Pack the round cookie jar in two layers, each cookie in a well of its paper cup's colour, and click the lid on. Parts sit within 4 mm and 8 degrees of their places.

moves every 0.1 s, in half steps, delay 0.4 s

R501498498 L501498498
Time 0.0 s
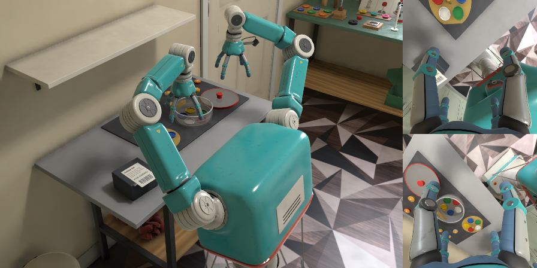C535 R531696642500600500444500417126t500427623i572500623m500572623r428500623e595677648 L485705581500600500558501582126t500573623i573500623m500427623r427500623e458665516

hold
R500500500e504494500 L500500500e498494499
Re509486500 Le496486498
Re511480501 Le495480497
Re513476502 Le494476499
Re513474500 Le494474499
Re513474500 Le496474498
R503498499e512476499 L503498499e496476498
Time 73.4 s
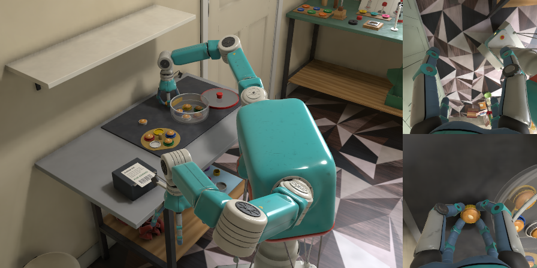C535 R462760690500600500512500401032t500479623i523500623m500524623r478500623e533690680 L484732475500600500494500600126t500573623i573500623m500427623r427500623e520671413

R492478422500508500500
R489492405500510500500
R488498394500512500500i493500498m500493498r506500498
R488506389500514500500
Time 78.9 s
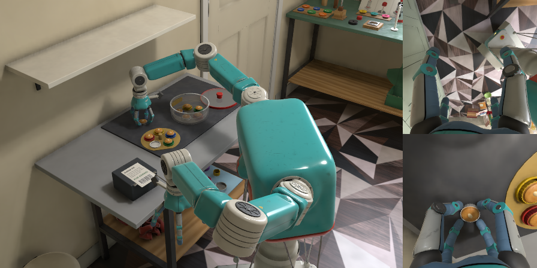C535 R436763653500600500461500408037t500475624i526500623m500526623r474500623e506694669 L484732475500600500494500600126t500573623i573500623m500427623r427500623e520671413

R506488492t500507496i490500495m500491496r508500496
R509478482502496501500t500505497i493500497m500493497r505500497
R519462458502488501500t500505498m500494498r505500498
R530450430500482500500
R538458409500478500500e504476496
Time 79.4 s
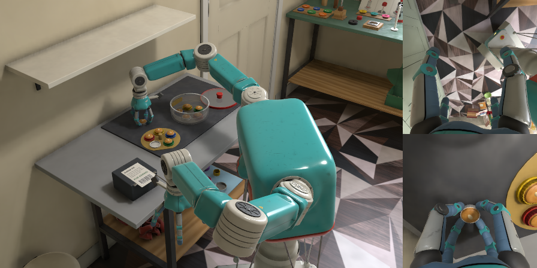C535 R436763653500600500460500408032t500478624i523500624m500524623r477500623e506694669 L484732475500600500494500600126t500573623i573500623m500427623r427500623e520671413

R541476400500476500500e495482491
R542490396498474499500e488488488
R542496401498476499500e483492485
R536500418500480500500e479496483
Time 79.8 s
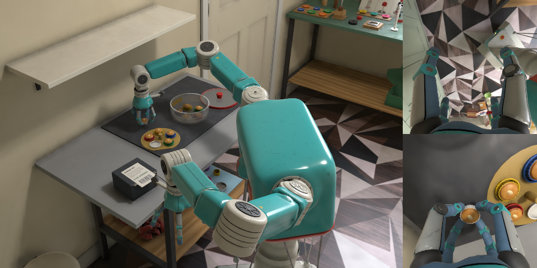C535 R441755641499600500470500405031t500478623i522500623m500523623r477500623e508689669 L484732475500600500494500600126t500573623i573500623m500427623r427500623e520671413

R528502434500482500500e481496484
R518502460
R510500480498496499500
R504498493
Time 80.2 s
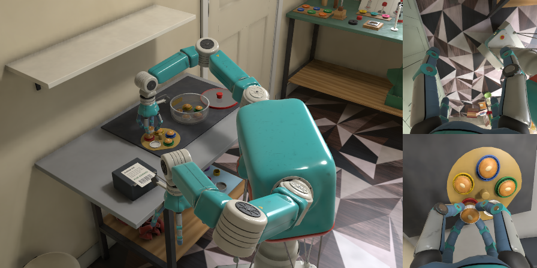C535 R450753619500600500488500401031t500478623i522500623m500523623r477500623e505687666 L484732475500600500494500600126t500573623i573500623m500427623r427500623e520671413

hold
hold
hold
hold
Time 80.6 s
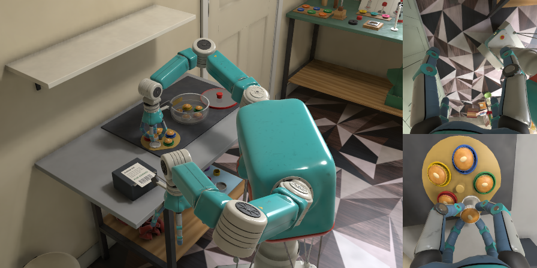C535 R453754612500600500494500400031t500478623i522500623m500523623r477500623e503687664 L484732475500600500494500600126t500573623i573500623m500427623r427500623e520671413

R502502501
R502508501
R502518501
R502524501
R502522501
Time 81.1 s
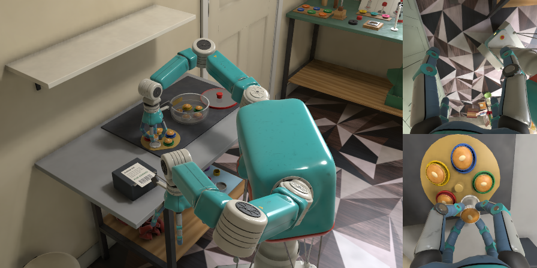C535 R453754612500600500494500400031t500478623i522500623m500523623r477500623e503687664 L484732475500600500494500600126t500573623i573500623m500427623r427500623e521671413

R502518501502498501500t500503499i495500499m500495499r504500499
R502510501t500501500i498500500m500498500r501500500
R502504501500500500500t500499500i501500500m500501500r499500500
Rt500498500i502500500m500502500r498500500
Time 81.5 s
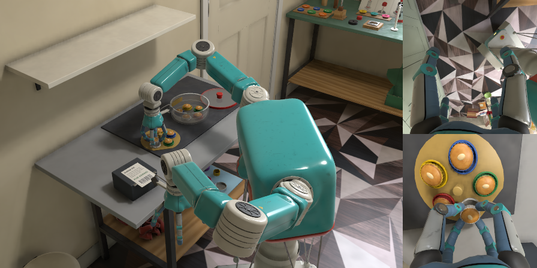C535 R453759612500600500494500400031t500478623i522500623m500523623r477500623e502689664 L484732475500600500494500600126t500573623i573500623m500427623r427500623e521671413

Rt500497500i504500500m500503500r497500500
R500494500t500496500i505500500m500504500r496500500
R501486498t500495500i505500500r496500500
R503470499
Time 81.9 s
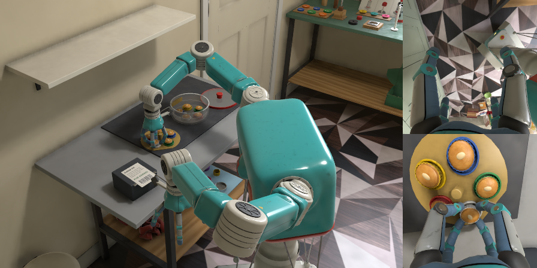C535 R453761612500600500495500400034t500477624i523500623m500524624r476500623e502690664 L484732475500600500494500600126t500573623i573500623m500427623r427500623e521671413

R504458502500496500500
R505464509500486500500
R506476514500474500500t500505500i495500500m500495500r505500500
R512488521500460500500t500506500i494500500m500494500
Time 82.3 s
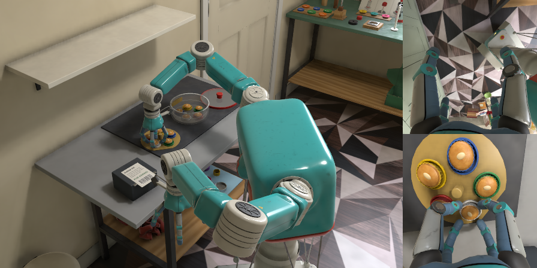C535 R453759612500600500495500400042t500472624i528500623m500528624r472500623e502690664 L484732475500600500494500600126t500573623i573500623m500427623r427500623e521671413

R514496527500448500500t500506500i494500500m500494500r505500500
R514498529500442500500t500502499i498500499m500498499r502500499
R514498529500444500500t500505498i493500497m500492497r507500497e522496513
R512496526500454500500t500502500i497500500m500498500r503500500
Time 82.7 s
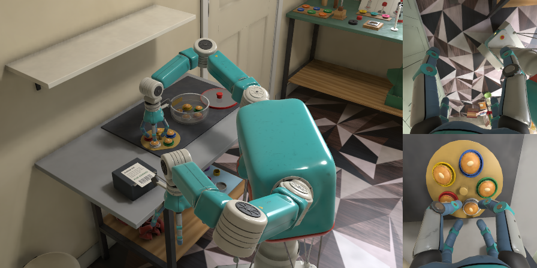C535 R455753615500600500514500401037t500475624i526500624m500525624r474500623e505688666 L484732475500600500494500600126t500573623i573500623m500427623r427500623e521671413

R511496519500464500500t500503499i496500499m500496499r503500499
R507500512501476498500t500504498i494500498m500494498r505500498
R504498506500488500500t500499501i501500501m500501501r500500501
R502496501500496500500
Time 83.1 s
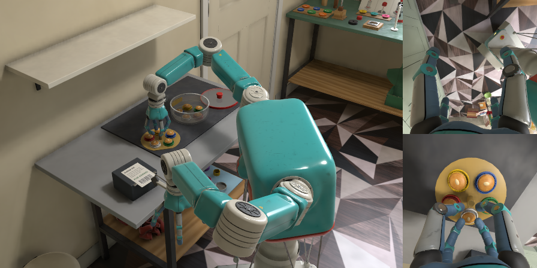C535 R457753620500600500548500412027t500479622i521500622m500520622r479500622e510688669 L484732475500600500494500600126t500573623i573500623m500427623r427500623e521671413

hold
hold
Rm500501500
hold
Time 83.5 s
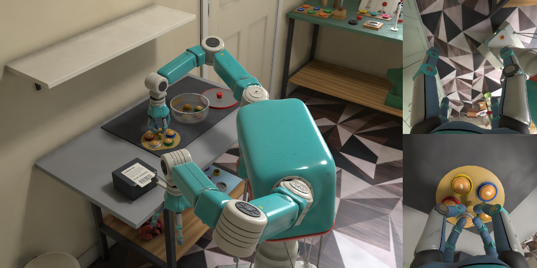C535 R458753623500600500561500421025t500480623i519500623m500519623r480500623e512688671 L484732475500600500494500600126t500573623i573500623m500427623r427500623e520671413

hold
R502506501
R502516501
R500524500
R500526500t500505500i495500500m500496500r504500500
R502520501t500506500m500495500r505500500
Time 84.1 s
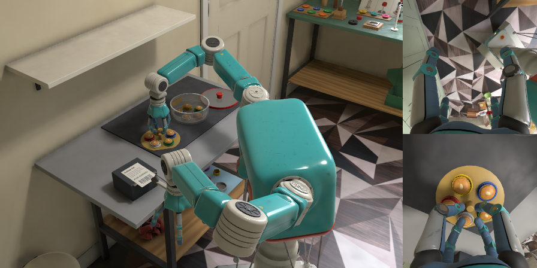C535 R458754623500600500561500421028t500479624i521500623m500521623r480500623e512688671 L484732475500600500494500600126t500573623i573500623m500427623r427500623e520671413

R502510501t500506500i494500500m500495500r505500500
Rt500506500i494500500m500494500r505500500
Rt500506500i494500500m500494500r505500500
Rt500506500i494500500m500494500r506500500
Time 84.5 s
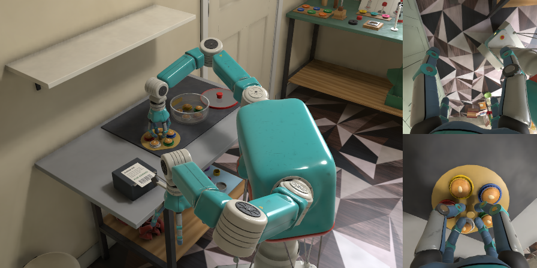C535 R458759623500600500561500421024t500481624i519500624m500519623r481500623e511689671 L484732475500600500494500600126t500573623i573500623m500427623r427500623e520671413

Rt500501499i499500499m500499499r506500499
Rt500504498i494500497m500494497r504500498
Rt500508495i489500494m500490494r508500495
R505490503500506500500t500506497i492500496m500492496r505500496
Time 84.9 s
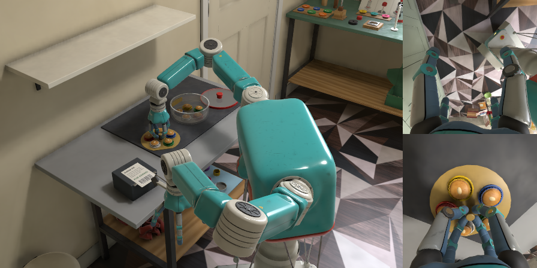C535 R458760623500600500561500421013t500488625i513500625m500514624r487500624e511690671 L484732475500600500494500600126t500573623i573500623m500427623r427500623e520671413

R507476508500514500500m500493497
R514448521499530502500i493500497
R520426532499546502500r506500498
R527424540500558500500i492500496m500492496r507500497
R528440543500564500500t500506497i491500496m500491496
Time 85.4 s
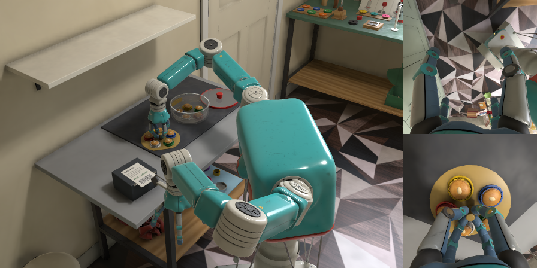C535 R458759623500600500558500419011t500488624i513500624m500513623r487500623e512689671 L484732475500600500494500600126t500573623i573500623m500427623r427500623e520671413

R527464545500564500500t500507497m500490496r508500497
R529484545500566500500
R529494545500566500500
R529496545502566501500
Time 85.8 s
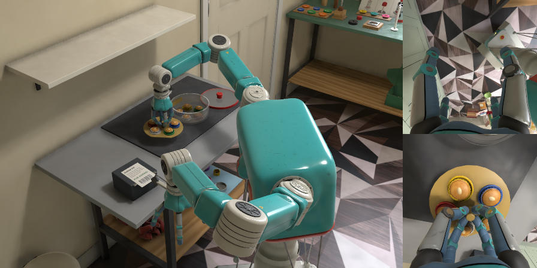C535 R463745630500600500525500403012t500488624i513500624m500513624r487500623e522686675 L484732475500600500494500600126t500573623i573500623m500427623r427500623e520671413

R529496545502566501500
R529498545500566500500
R529498545500566500500
R529496545500564500500
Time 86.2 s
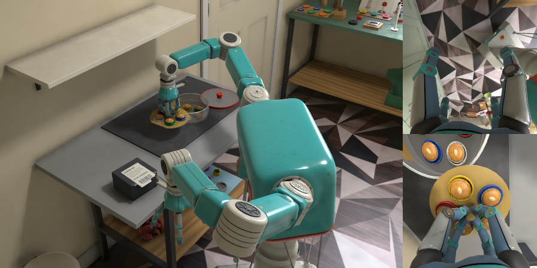C535 R468742639500600500482500402011t500489624i513500624m500513624r488500624e530686678 L484732475500600500494500600126t500573623i573500623m500427623r427500623e520671413

R529496545500566500500
R529496545500566500500
R529496545502566501500e540508504
R529498545502566501500
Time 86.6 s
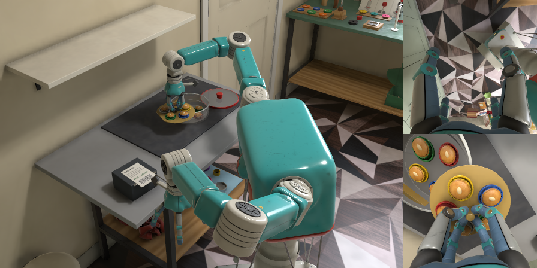C535 R474742650500600500432500426011t500489624i513500624m500513624r488500624e542687680 L484732475500600500494500600126t500573623i573500623m500427623r427500623e520671413

R529498545500566500500
R530498544500564500500
R524496537500556500500
R519496529500544500500
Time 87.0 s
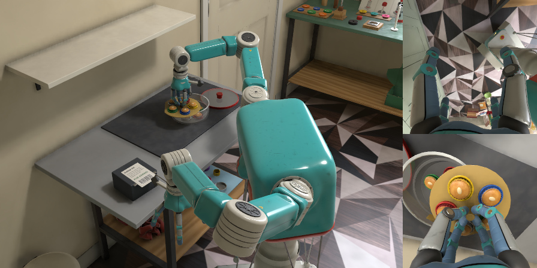C535 R480742659500600500408500462011t500489624i513500624m500513624r488500624e549687681 L484732475500600500494500600126t500573623i573500623m500427623r427500623e520671413

R513496520502528501500
R506496510502514501500
hold
hold
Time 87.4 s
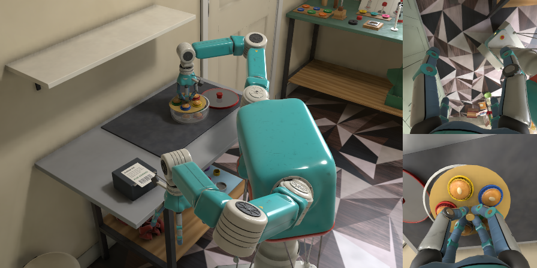C535 R485742668500600500400500508011t500489624i513500624m500513624r488500624e557688681 L484732475500600500494500600126t500573623i573500623m500427623r427500623e520671413

hold
hold
hold
R502498501497500501500
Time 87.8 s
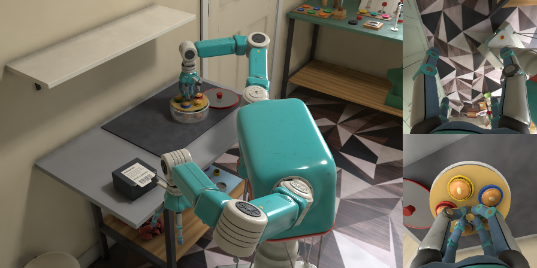C535 R487742671500600500402500522011t500489624i513500624m500513624r488500624e559688681 L484732475500600500494500600126t500573623i573500623m500427623r427500623e520671413

R502502501
R504506502497498501500
R503508499
R503508499
R501508498
R502508501
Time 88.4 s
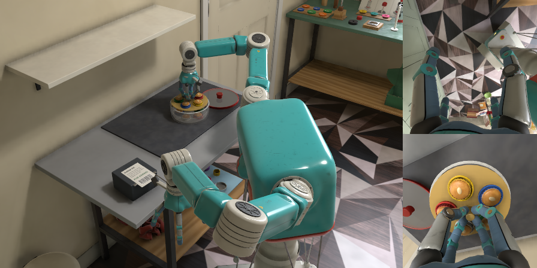C535 R487743671500600499402500522011t500489624i513500624m500513624r488500624e560688681 L484732475500600500494500600126t500573623i573500623m500427623r427500623e520671413

R502508501
R500508500
R501508498
R503508499t500506497m501490495r508500496
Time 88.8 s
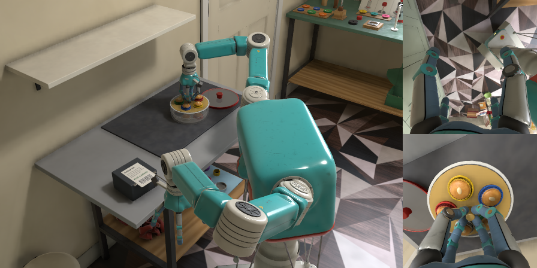C535 R487746671500600499402500521011t500489624i513500624m500513624r488500624e560688680 L484732475500600500494500600126t500573623i573500623m500427623r427500623e520671413

R502508501
R502508501
R500508500
R500508500
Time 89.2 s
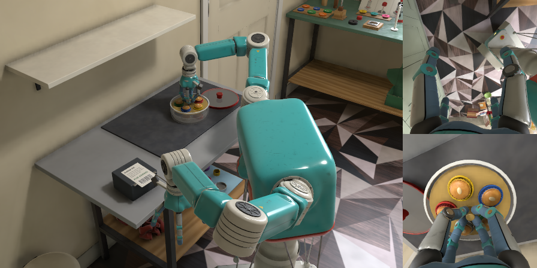C535 R487748671500600498402500521011t500489624i513500624m500513624r488500624e560688680 L484732475500600500494500600126t500573623i573500623m500427623r427500623e520671413

R500508500
R503508499e501508503
R503506499
hold
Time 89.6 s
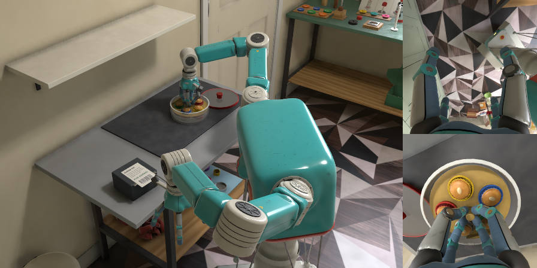C535 R487750671500600498402500521011t500488624i513500624m500513624r488500624e559688680 L484732475500600500494500600126t500573623i573500623m500427623r427500623e520671413

hold
Ri492500496m501492496r507500496
Rt500502499i497500499m500497499r503500499
Rt500499500i501500500m500501500r499500500
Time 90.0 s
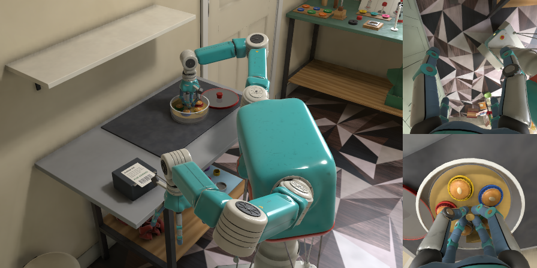C535 R487753671499600498402500521011t500488624i513500624m500513624r488500624e559689681 L484732475500600500494500600126t500573623i573500623m500427623r427500623e520671413

R502494501t500498500i502500500m500502500r498500500
R502484501t500497500i503500500m500503500r497500500
R502472501t500496500i504500500m500504500r496500500
R506468505499498502500t500492499i507500499m500506499r493500499
R515470514500492500500t500497499i502500499m500501499r498500499
R540480536500480500500t500491499i508500499m500508499r491500499
R564490556500470500500t500492500i508500500m500508500r491500500
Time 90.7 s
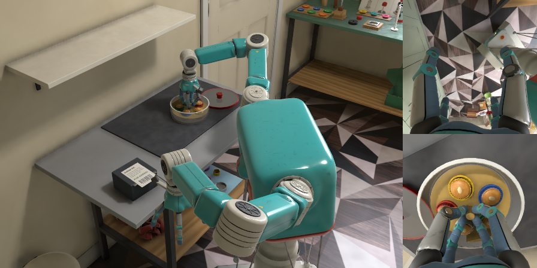C535 R487751671500600499402500521016t500486624i515500624m500515624r486500624e559689681 L484732475500600500494500600126t500573623i573500623m500427623r427500623e520671413

R581498571501462498500
R586502578501458498500e574516481
R589510582500456500500e571520479
R588520579500458500500e560518478
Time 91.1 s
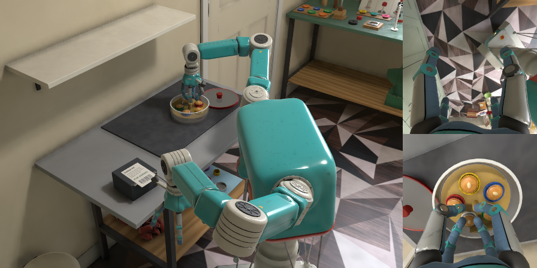C535 R493746677499600498401499511030t500477623i521500623m500521623r479500623e569689679 L484732475500600500494500600126t500573623i573500623m500427623r427500623e520671413

R575524569501462498500e545512482
R558522553501470498500e529504486
R537516534503480499500e516494490
R519508516503490499500e505488494
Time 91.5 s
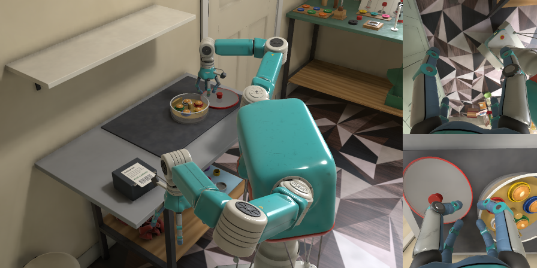C535 R511748694499600499402499480041t500473623i527500623m500527623r473500623e584693675 L484732475500600500494500600126t500573623i573500623m500427623r427500623e520671413

R508500506e502490496
hold
hold
hold
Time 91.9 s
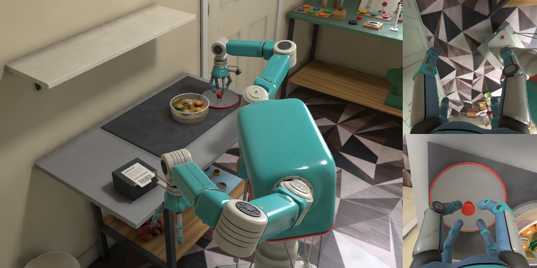C535 R522752704500600500407500462041t500473623i527500623m500527623r473500623e588693673 L484732475500600500494500600126t500573623i573500623m500427623r427500623e520671413

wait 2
R496508500
R491520500
R490530502
R493532501499500502500t500505500i495500500m500495500r504500500e488494505
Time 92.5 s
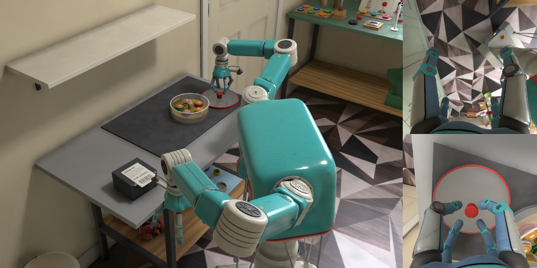C535 R523752705500600500408500461041t500473623i527500623m500527623r473500623e588692672 L484732475500600500494500600126t500573623i573500623m500427623r427500623e521671413

R496524500t500506500
R500512500t500506500i494500500m500494500r504500500
Rt500506500i494500500m500494500r504500500
Rt500506500i494500500m500494500r504500500
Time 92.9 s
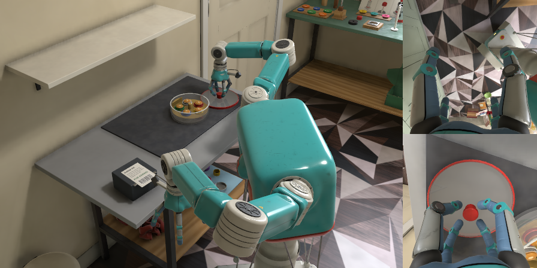C535 R521759705500600500408500461039t500474623i526500623m500526623r473500623e585692673 L484732475500600500494500600126t500573623i573500623m500427623r427500623e521671413

Rt500506500i494500500m500494500r504500501
Rt500501499i494500499m500494499r505500500
R500498500t500500499i499500499m500496499r505500500
Rm500499499r506500499
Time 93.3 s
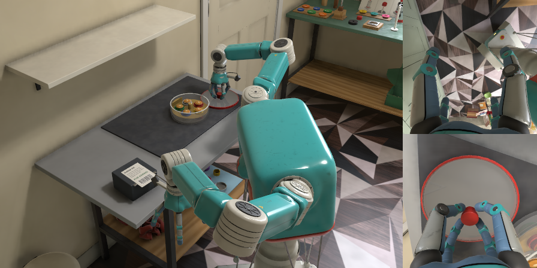C535 R520760705500600500408500461024t500481624i519500624m500519624r478500623e585691674 L484732475500600500494500600126t500573623i573500623m500427623r427500623e520671413

Rr505500500
Rt500503499i494500498m500495498r503500498
R500490500t500505498i491500497m500491497r506500497
R500478500i492500497m500492497r504500497
R502454501r505500498
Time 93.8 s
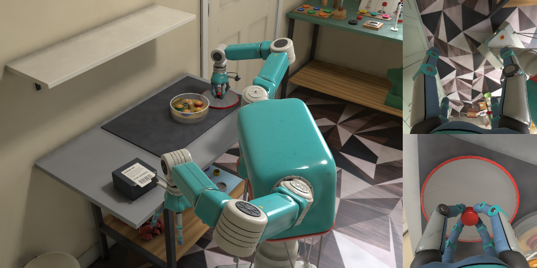C535 R520760705500600500408500461022t500481623i518500623m500517623r483500624e585691674 L484732475500600500494500600126t500573623i573500623m500427623r427500623e520671413

R503434499
R499428497
R494436495i492500497r506500497
R480460481t500505498m500492496r507500497e492498503
R464482464i491500496m500491496e482502509
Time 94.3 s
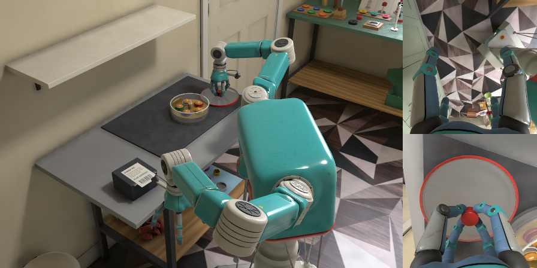C535 R520754705500600500408500461020t500482623i517500623m500516623r483500623e586690673 L484732475500600500494500600126t500573623i573500623m500427623r427500623e520671413

R446494447e471498513
R435496437e461494516
R429498431e453496519
R428498429
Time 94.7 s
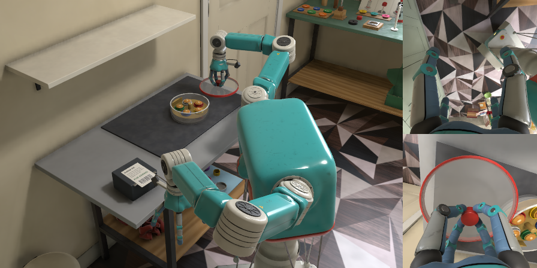C535 R517743702500600500408500461020t500483623i517500623m500516623r484500623e584689673 L484732475500600500494500600126t500573623i573500623m500427623r427500623e520671413

R430498430
R433498433
R441496444
R453496455
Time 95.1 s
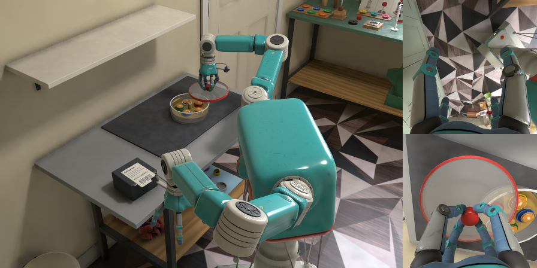C535 R503743688500600500408500461020t500483623i517500623m500516623r484500623e574688677 L484732475499600500494500600126t500573623i573500623m500427623r427500623e521671413

R474498471
R487498485
hold
hold
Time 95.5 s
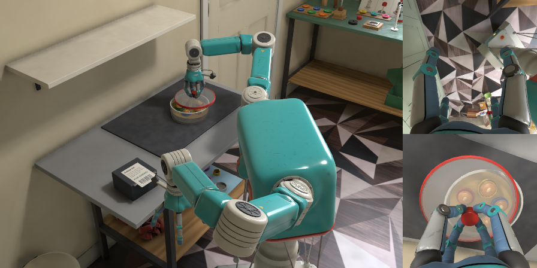C535 R489743674500600500408500461020t500483623i517500623m500516623r484500623e561686680 L484732475500600500494500600126t500573623i573500623m500427623r427500623e521671413

hold
hold
hold
R500498500499500502500
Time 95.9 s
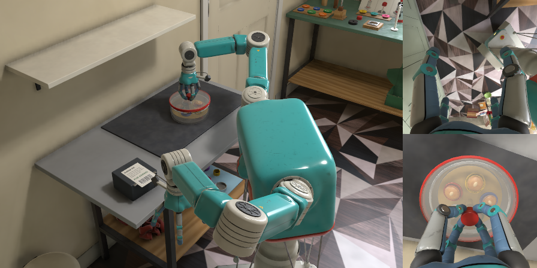C535 R487743671500600499408500461020t500483623i517500623m500516623r484500623e559686680 L484732475500600500494500600126t500573623i573500623m500427623r427500623e520671413

R502502501498500504500
R502506501496500503500
R502508501
R500510500
R501510498
